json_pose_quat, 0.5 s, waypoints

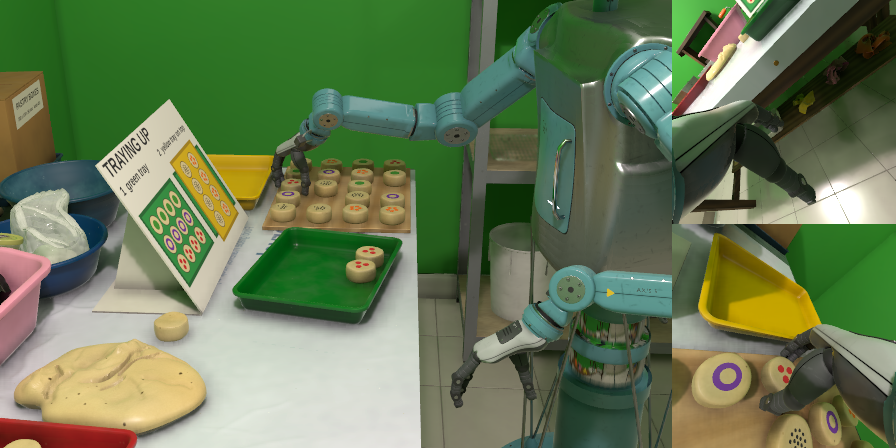R 601 -438 809, 0 0 -100, 69 -72 0, 69, tips 15 5 124, 21 89 126, 4 89 125. L 275 240 695, 0 0 -100, -100 0 0, 96, tips 15 12 123, 21 -106 124, 4 -106 125. Base. Camera 560 1309 1449, -3 -92 -39, -100 4 -1
{"right": {"position": [0.601, -0.438, 0.809], "rotation": [0.002, 0.928, 0.372, 0.000], "gripper": 0.069, "thumb": [0.015, 0.005, 0.124], "index": [0.021, 0.089, 0.126], "middle": [0.004, 0.089, 0.125]}, "left": {"position": [0.275, 0.240, 0.695], "rotation": [0.000, -0.707, 0.707, 0.000], "gripper": 0.096, "thumb": [0.015, 0.012, 0.123], "index": [0.021, -0.106, 0.124], "middle": [0.004, -0.106, 0.125]}, "base": [0.000, 0.000, 0.000]}

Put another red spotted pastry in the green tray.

{"right": {"position": [0.601, -0.438, 0.810], "rotation": [0.002, 0.928, 0.372, 0.001], "gripper": 0.039, "thumb": [0.015, 0.016, 0.125], "index": [0.021, 0.070, 0.126], "middle": [0.004, 0.074, 0.125]}}
